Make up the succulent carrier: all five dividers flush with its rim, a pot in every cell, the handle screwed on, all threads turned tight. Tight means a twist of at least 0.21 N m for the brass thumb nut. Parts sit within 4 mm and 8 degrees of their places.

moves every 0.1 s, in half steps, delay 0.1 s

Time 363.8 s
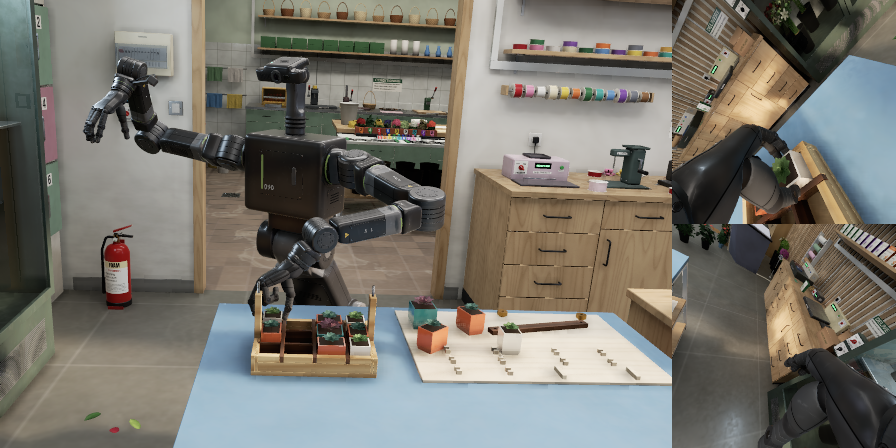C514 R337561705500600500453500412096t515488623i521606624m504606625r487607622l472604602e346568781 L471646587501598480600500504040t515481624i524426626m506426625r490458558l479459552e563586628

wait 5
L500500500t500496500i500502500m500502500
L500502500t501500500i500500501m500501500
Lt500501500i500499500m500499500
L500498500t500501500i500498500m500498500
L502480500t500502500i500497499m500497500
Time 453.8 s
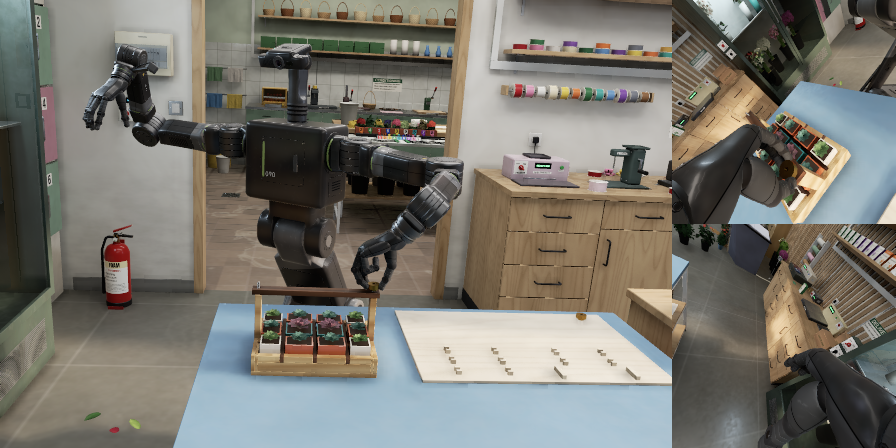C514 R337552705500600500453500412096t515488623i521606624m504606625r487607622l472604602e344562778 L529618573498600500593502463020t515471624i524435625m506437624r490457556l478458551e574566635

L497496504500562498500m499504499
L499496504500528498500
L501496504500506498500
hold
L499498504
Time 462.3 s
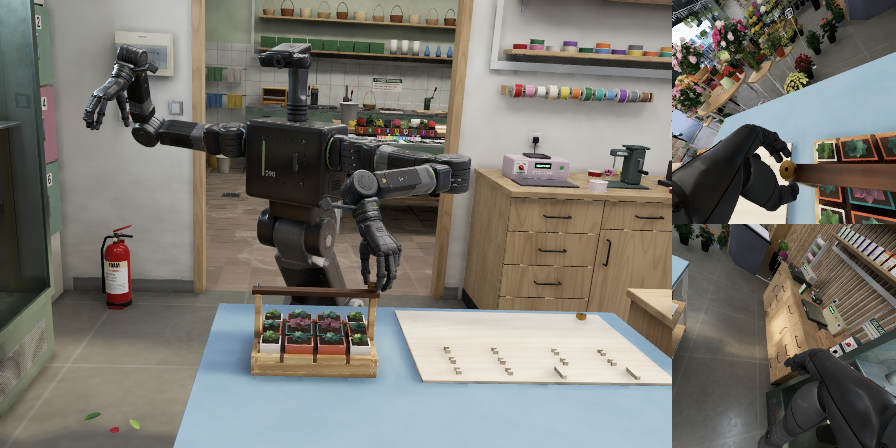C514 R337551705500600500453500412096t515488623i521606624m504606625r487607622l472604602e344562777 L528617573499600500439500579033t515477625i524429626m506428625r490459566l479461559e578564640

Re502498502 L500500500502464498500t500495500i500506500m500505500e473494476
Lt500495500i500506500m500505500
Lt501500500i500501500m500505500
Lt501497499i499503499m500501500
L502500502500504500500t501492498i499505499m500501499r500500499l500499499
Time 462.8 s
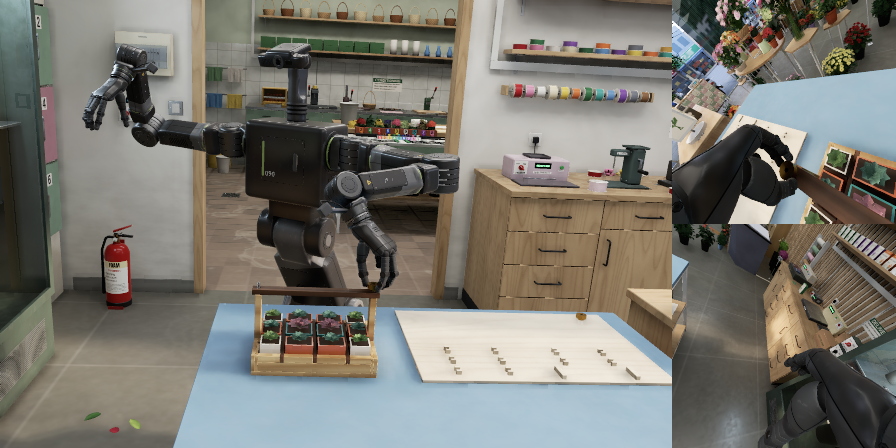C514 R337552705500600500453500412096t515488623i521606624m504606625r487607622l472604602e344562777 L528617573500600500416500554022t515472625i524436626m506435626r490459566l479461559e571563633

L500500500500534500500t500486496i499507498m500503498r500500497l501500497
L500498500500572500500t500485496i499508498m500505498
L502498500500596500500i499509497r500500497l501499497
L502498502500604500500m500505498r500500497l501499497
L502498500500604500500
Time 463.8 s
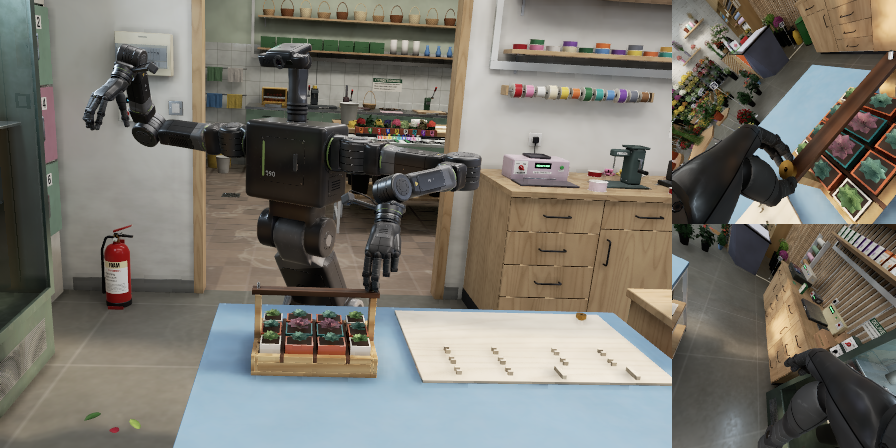C514 R337552705500600500453500412096t515488623i521606624m504606625r487607622l472604602e344562778 L528618574501600501529499596019t515470624i525436626m506436625r490459559l479460553e589564654

L500498498500584502500i498508498r500499498l500499499
L500498500500586500500
L500498500500588500500
L500498498500596500500
L500498500500602500500r499499499l500499499
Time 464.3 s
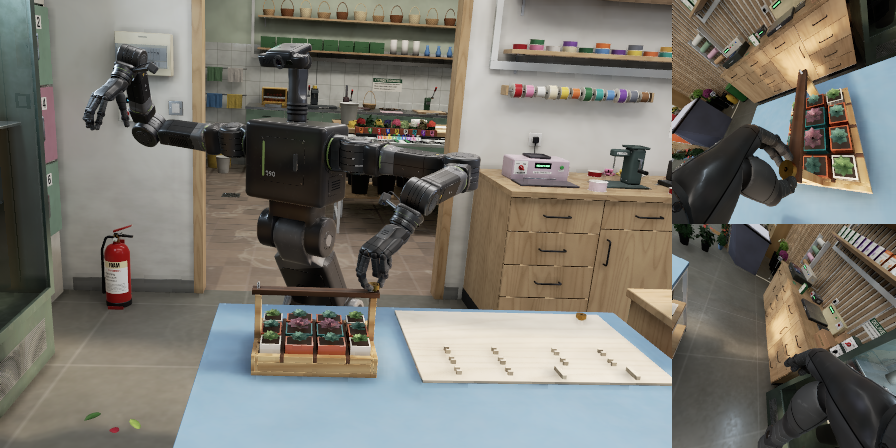C514 R337552705500600500453500412096t515488623i521606624m504606625r487607622l472604602e344562778 L529618574501600500587499550019t515470624i525436626m506435625r490458557l478459551e587565651

L498498500500602500500
L498498500500606500500
Re500502500 L498498500500606500500e415488426
L498498500500604500500
L498496500500578500500
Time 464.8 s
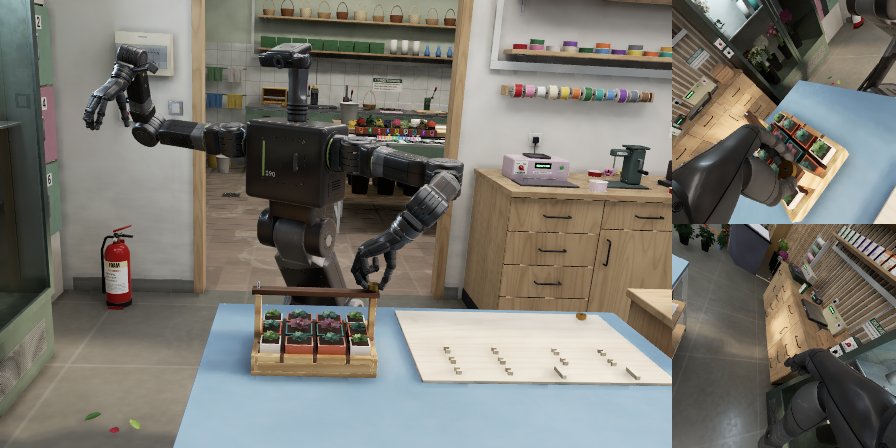C514 R337551705500600500453500412096t515488623i521606624m504606625r487607622l472604602e344562777 L529618574500600500593500463019t515470624i525437626m506436625r489457556l478458551e571566634

L498496502500540500500
hold
hold
hold
L500498502500506498500t499491497i498506498m500503499
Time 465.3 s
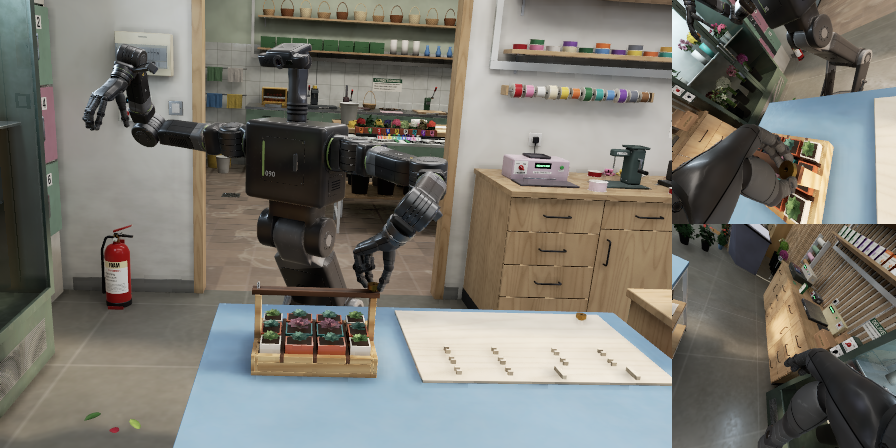C514 R337552705500600500453500412096t515488623i521606624m504606625r487607622l472604602e344562777 L529618573499600500574501433019t516470624i525437626m506436625r489457556l478458551e562565627

L498498502500504498500t500497500i500502500m500501500
L498498502500468498500t500501500i500499500m500499500
L500498500498424500500t500501500i500498500m500498500
L502498502498400500500t500501500i500498500m500497500
L504498503500394500500t501501500i500497500m500497500
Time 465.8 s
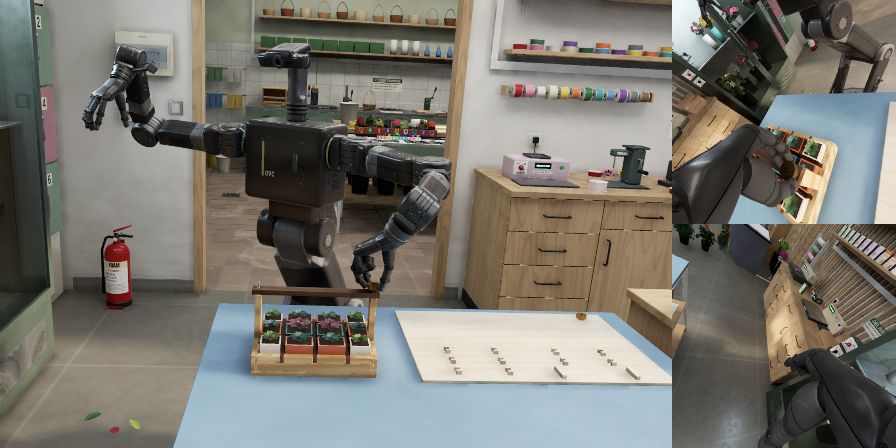C514 R337552705500600500453500412096t515488623i521606624m504606625r487607622l472604602e344562777 L528618573501600500587499450023t515473625i525435626m506435625r489457556l478458551e567565631

L502498502500394502500t501505499i500493499m500494500r500501502l500501501
L500500502498394502500t500506499i499492499m500493500r501503503l500501504
L498498502498400502500i499494500r500502506l501502506
L498498500500406502500r500501504l501500504
L500498500500414502500r500500503l500500502
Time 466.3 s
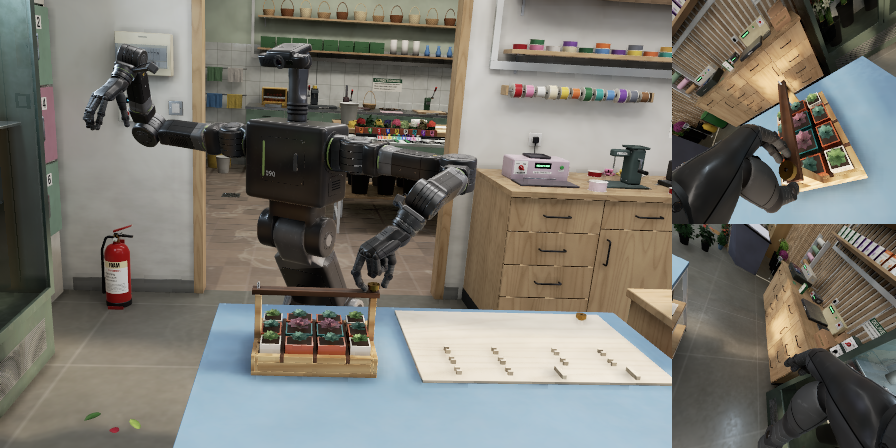C514 R337552705500600500453500412096t515488623i521606624m504606625r487607622l472604602e344562777 L529618574501600500592499539037t515479624i524427625m506427625r490460559l478460554e586565649

L500500500500416500500r500500502l500500502
L498498500500416500500i500501500r500500502
L498498498500416500500r500500502
L498500498500416500500r500500502l500500501
L498500498500410500500r500500502
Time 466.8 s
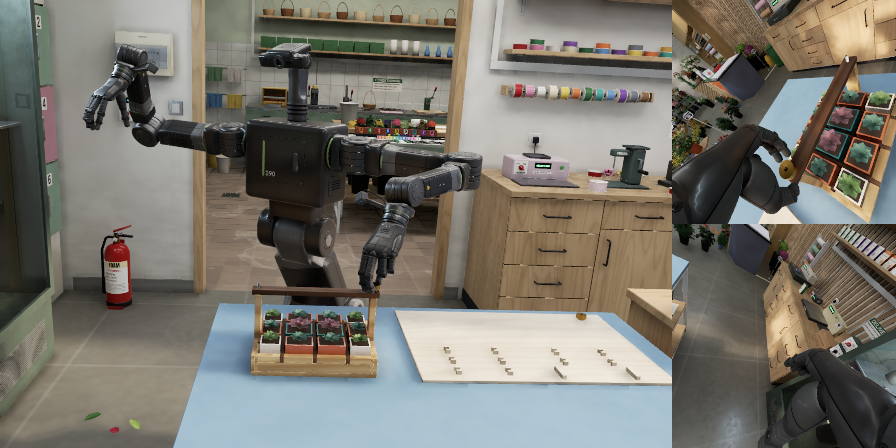C514 R337552705500600500453500412096t515488623i521606624m504606625r487607622l472604602e344562777 L529617574500600501542499591038t515480624i524427626m506426625r490460564l478460558e590564655

L500498498500402500500r500500502l501500501e473498458
Re500500500 L501498496498396500500
L499498496498394498500e446496432
L498502498500394498500t500496501i500506500m501504501l500501501
L498496498500394498500
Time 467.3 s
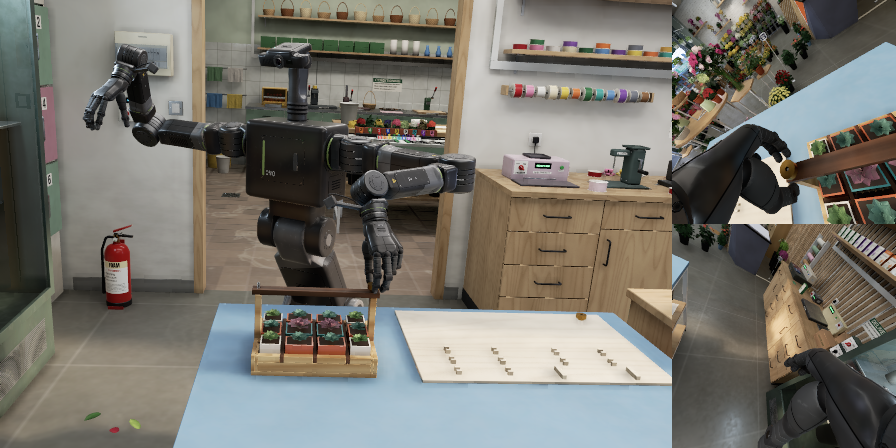C514 R337552705500600500453500412096t515488623i521606624m504606625r487607622l472604602e344562778 L529618574500600500459500591038t515480624i524427626m506426625r490460566l479460559e582565644

L500500500502416498500t500496500i500506499m500505500e442500448
L500500502502456498500t500495500i500506500m500506500
Lt500495500i500505500m500506500
L502500500500498500500i500505500m500505500
L502500500t500495500i500499500m500506500
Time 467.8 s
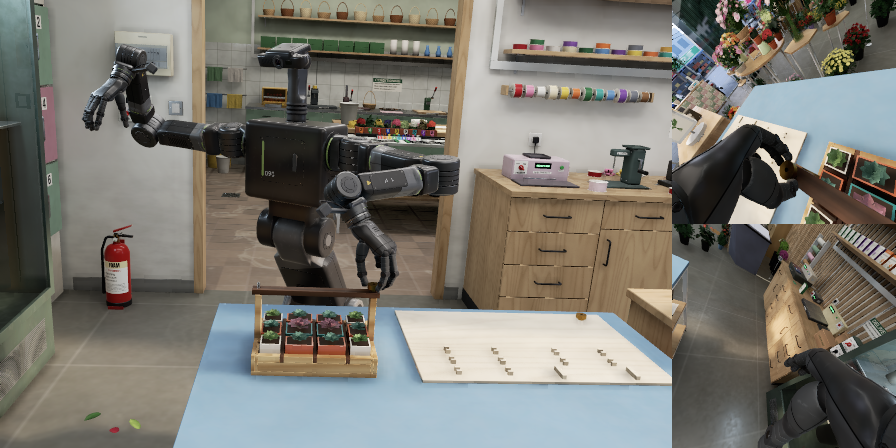C514 R337552705500600500453500412096t515488623i521606624m504606625r487607622l472604602e344562777 L528617573500600500416500555024t515473625i524435626m506434626r490460566l478461560e571564634

Lt500498499i500502499m500502499
L500500500502522500500t500493498i499505499m500503499r500500499l501500499
L500500500502560500500t500490497i499507498m500504497r500500497l501500497
L500500500500590500500m500504498
L502500502500602502500r500500497
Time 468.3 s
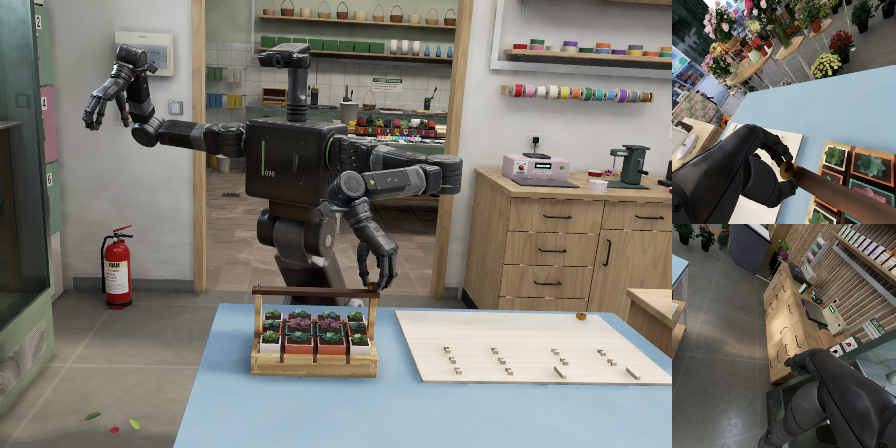C514 R337552705500600500453500412096t515488623i521606624m504606625r487607622l472604602e344562777 L528618573500600501428500569021t515472624i524436626m506436625r490460565l479461558e575564636

L500498502500604502500t501490498m500504499r500500497l501500497
L500498502500606500500t501489497i499507498m500505498
L500500500500602500500t501488497i499508498r500500497
L500498500500594502500t501488497i499509498m499506498r500500497l500500498
L500498500500588502500l500500498
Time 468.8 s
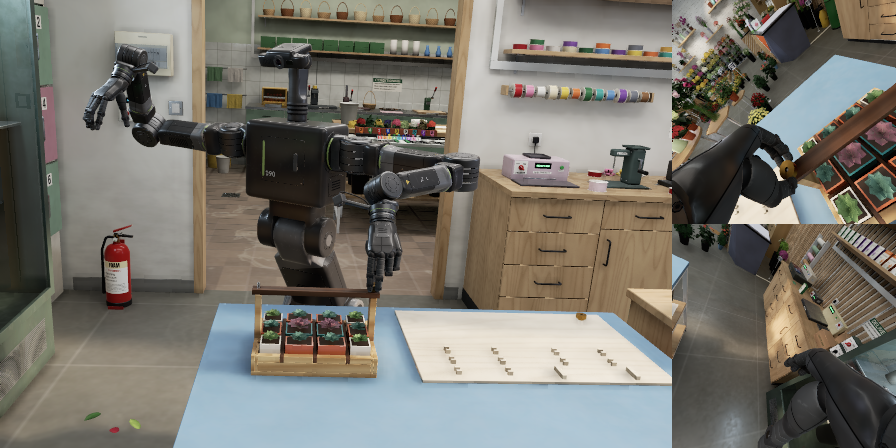C514 R337552705500600500453500412096t515488623i521606624m504606625r487607622l472604602e344562777 L529618574501600501510499600020t516471624i524436625m507436625r490460561l479461554e588564652

L500500500500586502500r500499497l500499498
L500500500500584500500m500506498
L500498500500584500500
L500498500502584500500
L500500500502588500500t500488497r499499499l500499499e469498458
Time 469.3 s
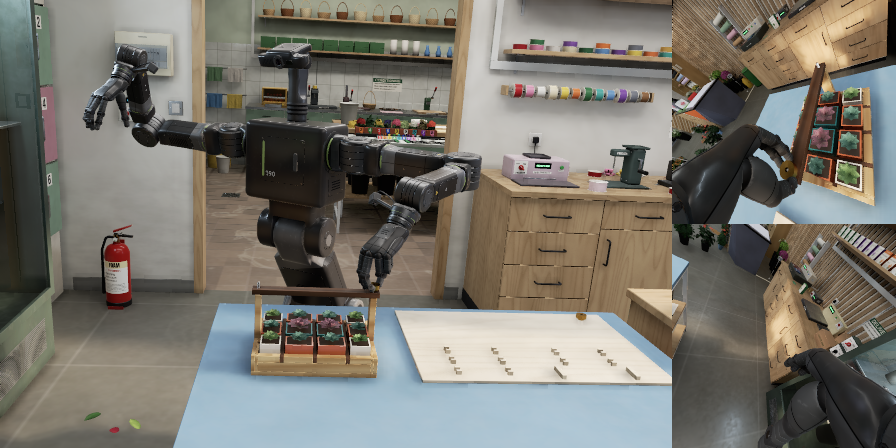C514 R337552705500600500453500412096t515488623i521606624m504606625r487607622l472604602e344562777 L529618573501600500575500566020t516471624i525436626m506437625r490459557l479460552e589564653

Re500500500 L500500502500596500500
L500498502500604500500e444498434
L500498500500606500500r500498499l500499500
L500498500500604500500
L500500500500604500500
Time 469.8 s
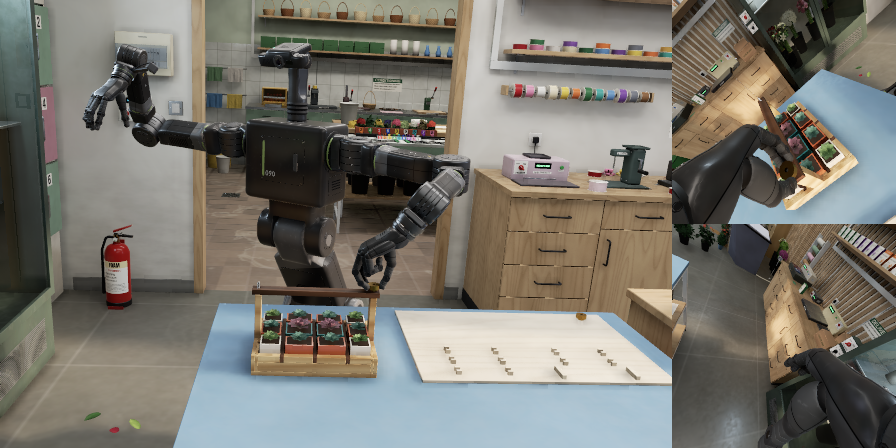C514 R337552705500600500453500412096t515488623i521606624m504606625r487607622l472604602e344562778 L529618573500600500599500488020t515471624i525436626m506437625r490458556l478459551e577565639

L500498502500592500500e417496441
L500498502500556500500
hold
hold
L502498502500506498500t501488497m500504498
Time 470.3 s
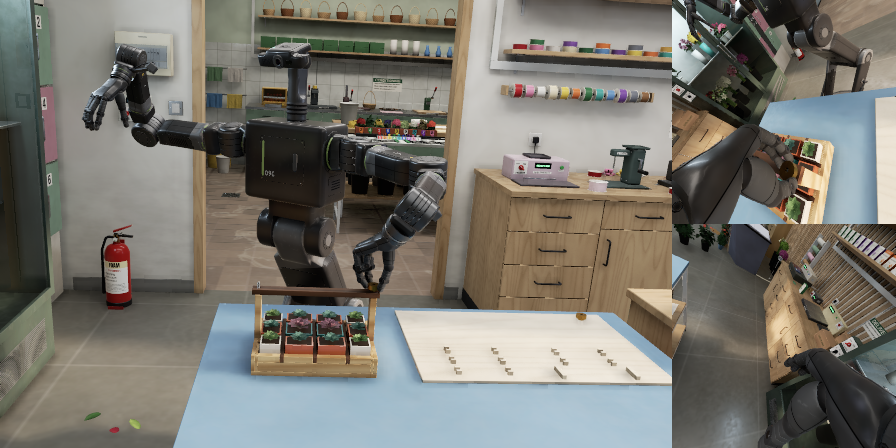C514 R337552705500600500453500412096t515488623i521606624m504606625r487607622l472604602e344562777 L528618573499600500574501433020t515472624i525437626m506437625r490457556l478458551e562565627

L500498500500504498500t500495499i499503499m500502499
L500500500500468498500t500501500i500499500m500499500
L500500500498424500500t500501500i500499500
L502498502498400500500t500502500i500498500m500498500
L504498503500394502500t501502500i500498500m500498500
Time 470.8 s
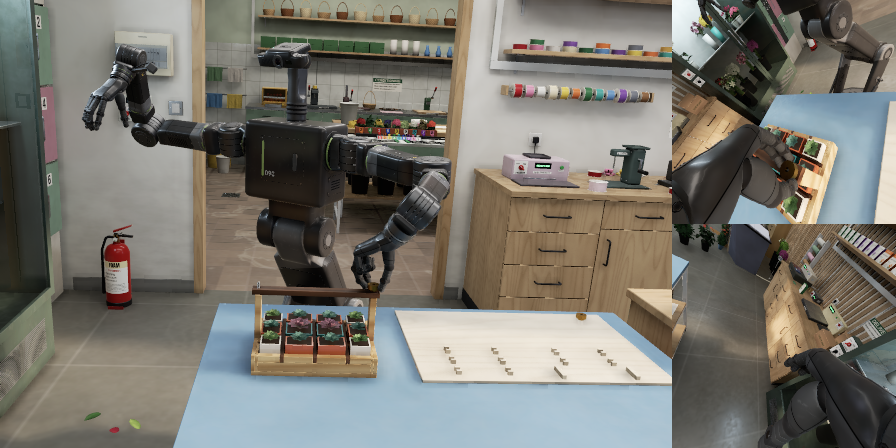C514 R337552705500600500453500412096t515488623i521606624m504606625r487607622l472604602e344562777 L528618573501600500587499450023t515474625i525436626m506436625r490457556l478458551e568565631

L502498502500394502500t501503500i500496500m500496500
L500498500500392502500t500507500i500491500m500491500r500502504l501502502
L498498500498400502500t500505500i499493500r500501503l500501503
L498498500498408502500m500495500r500502507l501502506
L498498502500412500500m500499500r500500504
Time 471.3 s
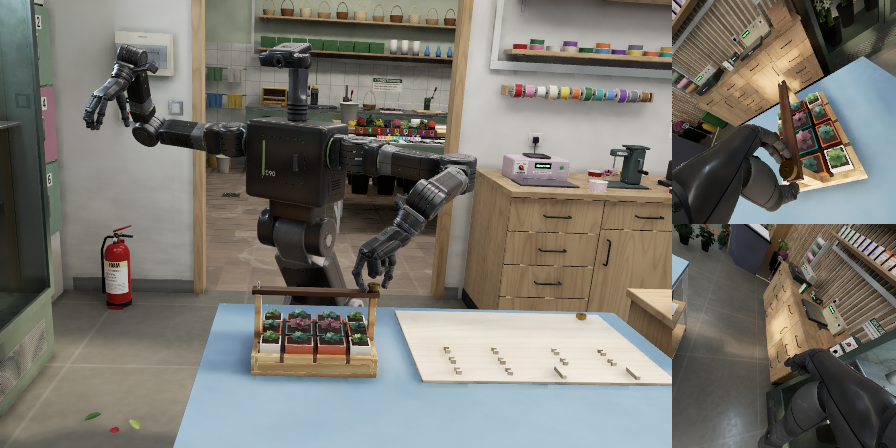C514 R337552705500600500453500412096t515488623i521606624m504606625r487607622l472604602e344562777 L529618573501600500592499539037t515479625i525427626m506427626r490458559l478460553e586565648

L498498500500416500500r500500504l500501502
L498498500500418502500r500500502l500500502
L498498498500418502500r500500502
L500498498500416500500r500500502
L498500498500410498500l500500501
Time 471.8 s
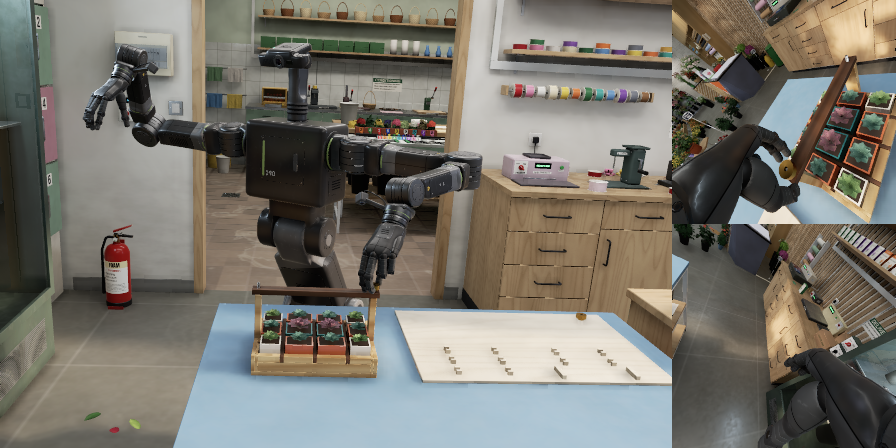C514 R337552705500600500453500412096t515488623i521606624m504606625r487607622l472604602e344562777 L529618574500600500542500591039t515480625i524426626m506426626r490459564l478461558e590564655

L500500498500402500500r500501501
Re500502500 L498498498498396500500r500501501l501500501e457496444
L498498498500394500500l501500501
L499496496500394498500t500494500i500507500m500505500
L500502498502392498500e429496428
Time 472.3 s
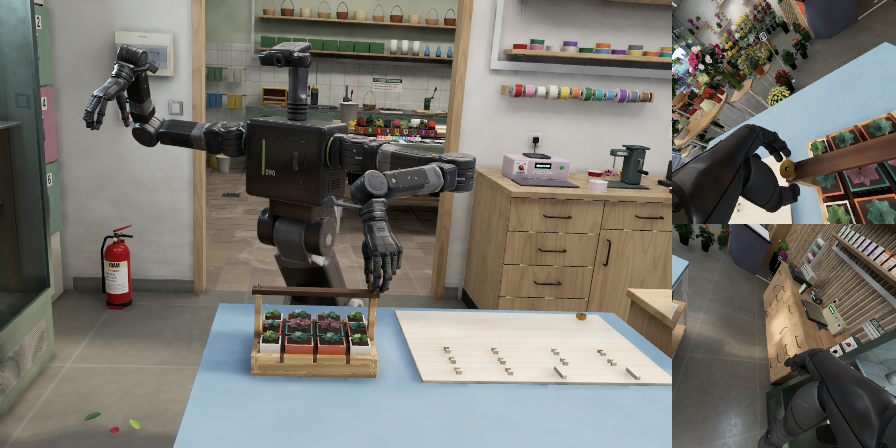C514 R337551705500600500453500412096t515488623i521606624m504606625r487607622l472604602e344562777 L528617574499600500459500591039t515480625i524426626m506426626r490460566l479461559e582564644

Re500502498 L500500500500416498500i500507500m500505500
L500498500500456498500t500495500i500507500m500506500
Lt500495500i500507500m500505500
Lt499495500i500507500m500506500
Lt499500500i500502499m500506500
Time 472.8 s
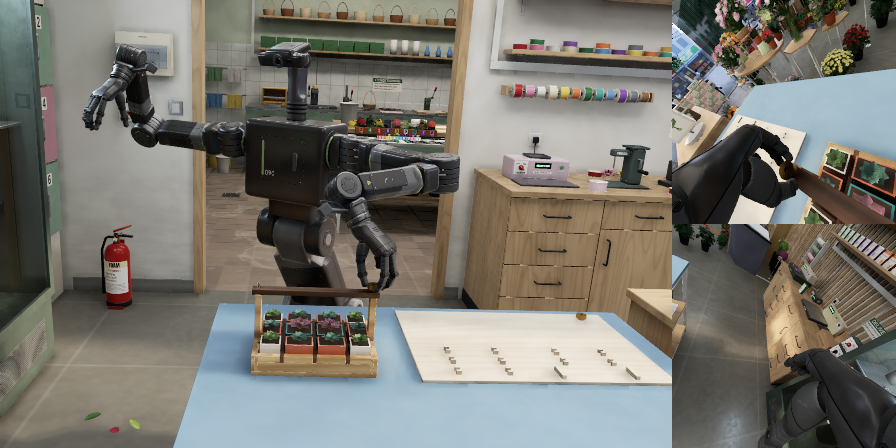C514 R337552705500600500453500412096t515488623i521606624m504606625r487607622l472604602e344562777 L528618573500600499417500555023t516473625i524436626m506434626r490460566l479461560e571563634

Lt500497499i499505498m500501499
L500500500502520500500t500492498i499507498m500502498r500500499l500500499
L500500502502560500500t501486496i498509497m500504497r500500497l500500497
L502498502500590500500t501484496i498510498m500506498
L502498502500604500500t501485496i498510497r500500497
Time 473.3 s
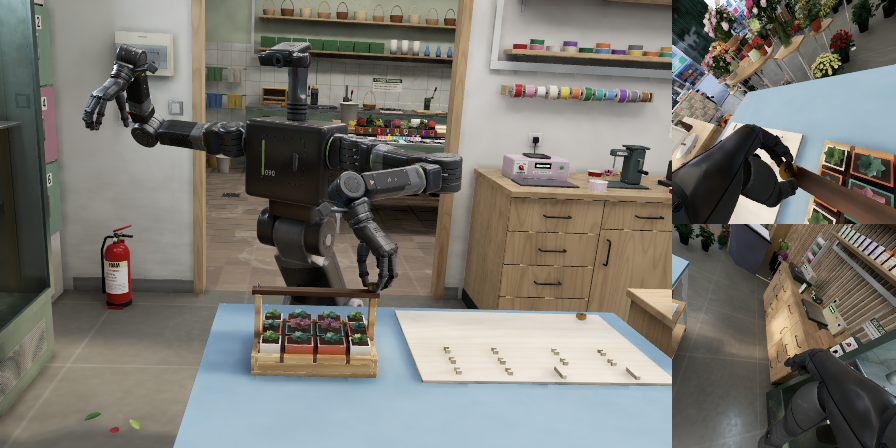C514 R337552705500600500453500412096t515488623i521606624m504606625r487607622l472604602e344562777 L528618573500600501427499569021t515472625i524437626m506436625r490460565l479461559e575563636

L502498502500606500500r500500497l501499498
L502500502500606502500l501499498
L500500500500602502500r500500497l501499498
L502498500500594502500r500500497l500500498
L502498500500588502500
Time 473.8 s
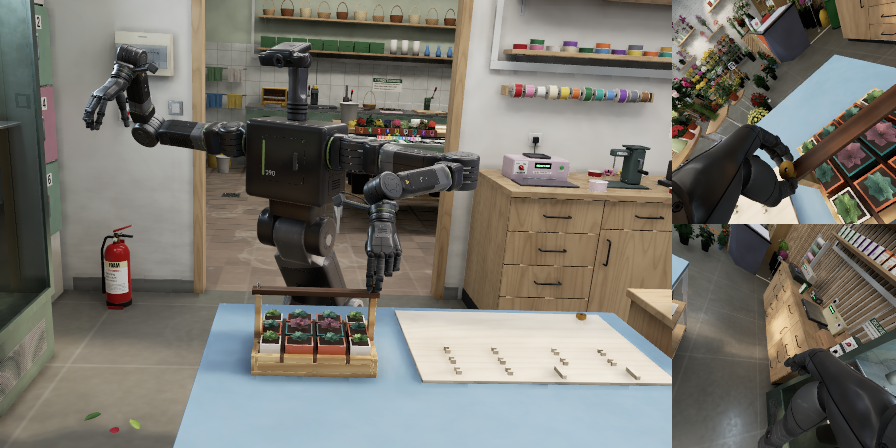C514 R337552705500600500453500412096t515488623i521606624m504606625r487607622l472604602e344562777 L528618574501600501509499600020t516472624i524437626m506436625r490460561l479460555e588564652

L502498500500586502500r500499497l500500498
L502498500500584502500
L500498500500584500500
L500498500500586500500r499499499l500499499
L500498500500590502500
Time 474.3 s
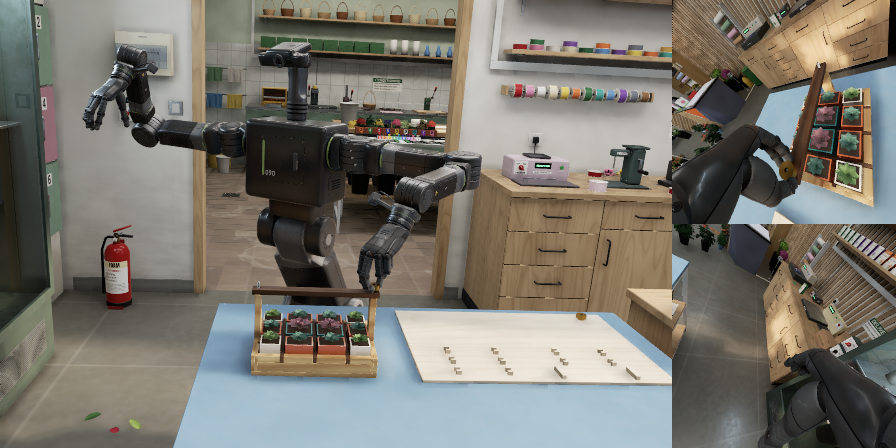C514 R337552705500600500453500412096t515488623i521606624m504606625r487607622l472604602e344562777 L529618574501600500575499567020t515472624i524437626m506436625r490459557l479460552e589564653

L502498500500596502500
L500498500500602500500r500499499l500499499e444500434
L500498500500604500500
L500498498500606500500
L500498500500604500500e411502428
